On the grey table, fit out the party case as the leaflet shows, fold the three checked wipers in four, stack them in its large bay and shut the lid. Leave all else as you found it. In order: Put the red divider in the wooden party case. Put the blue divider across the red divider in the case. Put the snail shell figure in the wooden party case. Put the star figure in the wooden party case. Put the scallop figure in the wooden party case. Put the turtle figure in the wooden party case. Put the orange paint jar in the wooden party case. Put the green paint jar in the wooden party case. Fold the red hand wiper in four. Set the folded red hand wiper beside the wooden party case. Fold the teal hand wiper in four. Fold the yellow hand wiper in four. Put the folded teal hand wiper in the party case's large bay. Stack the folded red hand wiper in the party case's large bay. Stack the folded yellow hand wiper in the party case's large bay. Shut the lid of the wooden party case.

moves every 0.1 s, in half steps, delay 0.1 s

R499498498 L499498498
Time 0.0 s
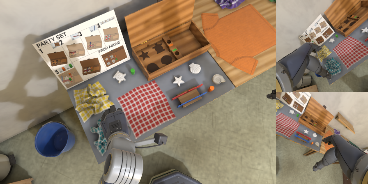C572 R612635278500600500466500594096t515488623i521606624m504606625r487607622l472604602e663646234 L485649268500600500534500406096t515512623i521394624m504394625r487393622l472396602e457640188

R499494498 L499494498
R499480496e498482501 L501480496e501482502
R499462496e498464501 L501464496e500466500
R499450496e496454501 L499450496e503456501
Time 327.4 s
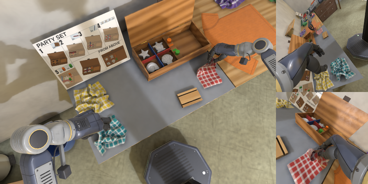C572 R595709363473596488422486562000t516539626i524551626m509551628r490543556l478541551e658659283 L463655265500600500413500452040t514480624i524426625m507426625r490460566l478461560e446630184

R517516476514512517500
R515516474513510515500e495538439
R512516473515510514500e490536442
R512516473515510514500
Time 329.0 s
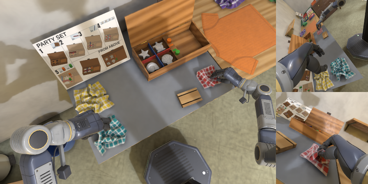C572 R603725346444578530451440563000t516539626i524551626m509551627r490543556l478541551e631687244 L462655265500600500413500452040t514480624i524426625m507426625r490460566l478461560e446630184

R503504495503500501500
hold
hold
hold
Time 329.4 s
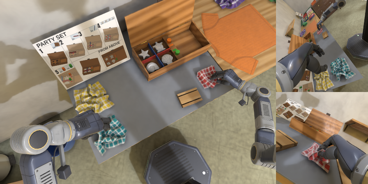C572 R604726345443576532452438562000t516539626i524551626m509551627r490543556l478541551e628688244 L462655265500600500413500452040t514480624i524426625m507426625r490460566l478461560e446630184

Rt501518493i498493497m497490494r499500500
R501498497t500512496i498497498m497495496r499499502l500499501e489502499
R501496497501502497500t500499498i499506500m499506498r500498507l501498505e483504499
Rt500501499i499502500m499502499r500498506l501498508e483504499
R503496497t500492499i500510500m499511499
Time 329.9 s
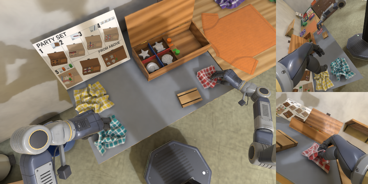C572 R604726345444577532452439562000t515539625i523554626m507554626r490541560l479540554e626689244 L463655265500600500413500452040t514480624i524426625m507426625r490460566l478461560e446630184

R501498497500502500500t500496500i500504500m499505500r500500502
R502496499502502499500t500491500i500509500m499509500r500500502e485502500
R501496497t500497500i500503500m500502500r500500502l500500501e484502501
R499496496501500497500t500493500i500507500m500506500r500500502
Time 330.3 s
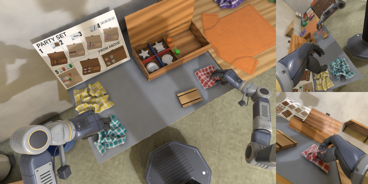C572 R604725345445576533452438562015t515532625i523561626m506562626r490540564l479539559e623689243 L462655265500600500413500452040t514480624i524426625m507426625r490460566l478461560e446630184

R501496497501502497500t500497500i500503500m500502500r500500502
Rt500494500i500506500m500506500
R501498497502502499500
Re488502502
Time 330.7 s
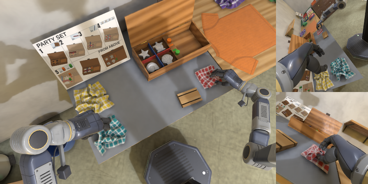C572 R604725345446577534452439562026t515527625i523567626m506567626r490540566l479539560e621689243 L462655265500600500413500452040t514480624i524426625m507426625r490460566l478461560e446630184

R502498499
hold
hold
R506492492497500497500
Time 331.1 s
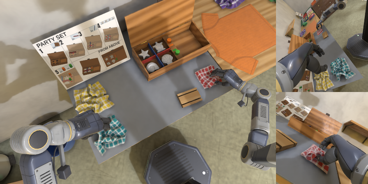C572 R604725345447577535452438562029t515525624i523569626m506569626r490540566l479539560e620690243 L462655265500600500413500452040t514480624i524426625m507426625r490460566l478461560e446631184

R508486487492500494500
R508478487488500489500
R505472490484502484500e484502501
R503468497483502480500e489500506
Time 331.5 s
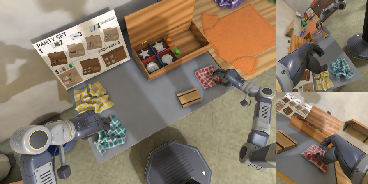C572 R605722343452582530448446566029t515525624i523569626m506569626r490540566l479539560e618690242 L462655265500600500413500452040t514480624i524426625m507426625r490460566l478461560e446630184

R497470503483502480500e501500508
R494470508483504478500
R491472511483506478500
R488476516484506478500
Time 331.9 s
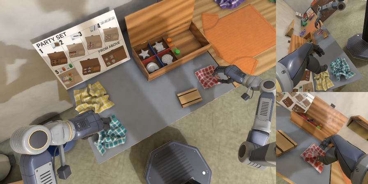C572 R605716344467592519443464574029t515525624i523569626m506569626r490540566l479539560e617690244 L462655265500600500413500452040t514480624i524426625m507426625r490460566l478461560e446631184

R484480522486506477500
R483480526486508477500
R481482527486508477500
R483484524489506478500
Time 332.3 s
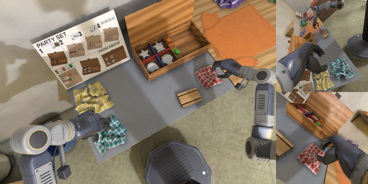C572 R602712348484598510442483580029t515525624i523569626m506569626r490540566l479539560e625689250 L462655265500600500413500452040t514480624i524426625m507426625r490460566l478461560e446630184

R485486519490506482500
R490488514492506488500
R492492509495504491500
R497496503
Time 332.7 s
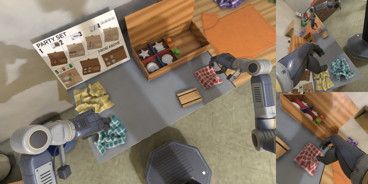C572 R599709352497600503445495583029t515525624i523569626m506569626r490540566l479539560e631686259 L462655265500600500413500452040t514480624i524426625m507426625r490460566l478461560e446630184

hold
hold
R497486497501496502500 L498502494501498497500t501501500i500499500m500499500
R491472497501490502500 L495508491503496495500t501502500i500498500m500498500
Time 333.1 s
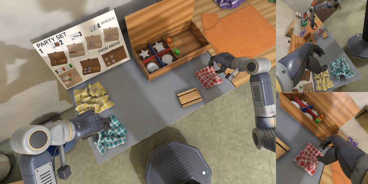C572 R599709353498600503444497583029t515525624i523569626m506569626r490540566l479539560e632685260 L462655264500600500413500451040t514480624i524426625m507426625r490460566l478461560e446631184

R486458494501486504500 L491514486506494494500
R481448492500482506500 L490518482508490493500t500503500i500497500m499497500
R478442490500480506500 L488520481508488491500
R478442490500478506500 L488520481508490491500t500503500i500497500m500497500
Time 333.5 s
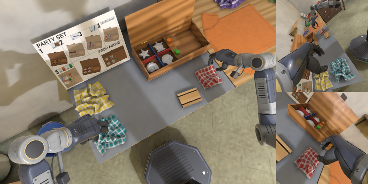C572 R595699352494600503435494576029t515525624i523569626m506569626r490540566l479539560e635684265 L460659262505600505416507446045t515483624i524423625m506423625r490460566l478461560e448635179

R478442490500478506500 L488520481508490491500
R479442492500480506500 L488520481508490491500t500503500i500497500m500498500
R478444490500480506500 L488520481510490491500
R475444489500480506500t500499500i500501500m500501500 L488520481510490491500t500503500i500497500m500497500
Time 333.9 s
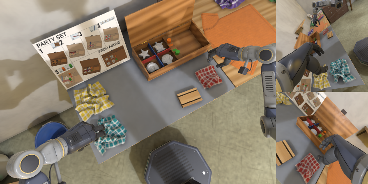C572 R590686350490599502424491565029t515525624i523569626m506569626r490540566l479539560e639679272 L458663258511599512421516441051t515486624i524420625m506420625r490460566l478461560e452642173

R472446486497476505500 L489520480508488491500m500498500
R469450483495470504500t500498500i500502500m500502500e515464548 L489520480508488491500t500503500i500497500m500497500e521522474
R469452481493468504500 L488520481508490493500
R468454479493468504500t500498500 L488520481508490493500t500503500i500498500m500497500
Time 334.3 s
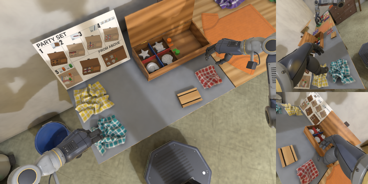C572 R583675346487599497413490549032t515523624i523571626m506571626r490540566l479539560e641673281 L455668255517597519428525436057t515489624i524417625m506417625r490460566l478461560e458649167

R466454477495468504500i500501500 L488522481508490491500
R466454477495468504500t500498500i500502500m500501500 L488522481508490491500t500503500i500497500m500497500
R466454477493468504500i500501500 L488520481508490491500
R466454477493468504500t500498500i500502500m500502500 L488520481508490491500t500503500i500497500m500497500
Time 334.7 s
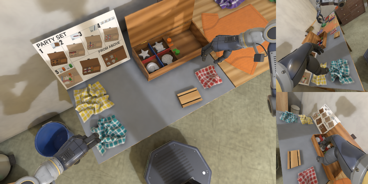C572 R575665342486598489404489527035t515522624i523572626m506572626r490540566l479539560e641666291 L452673251521594527434534432063t515492624i524414626m506414625r490460566l478461560e463654163

R466454477493468504500i500501500 L489520480508490491500
R466454477493468504500t500498500i500502500m500502500 L489520480508488491500t500503500i500498500m500497500
R465454476495468504500 L488520481508488491500
R463454476495468504500t500498500m500502500e484452541 L488520481510490493500t500503500i500497500m500498500
